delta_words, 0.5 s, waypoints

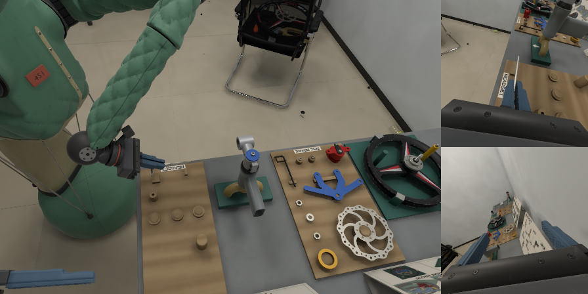R -121 324 -2, 97 23 11, 8 16 -98, 110. L -145 703 442, 81 57 16, 19 0 -98, 4. Base. Camera 772, 4 81 59, 100 -5 0

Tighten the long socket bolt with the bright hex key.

R right 0 tipaway 0 L up 13 tipaway 2 cw 3 tipleft 2 close 4 B500500500
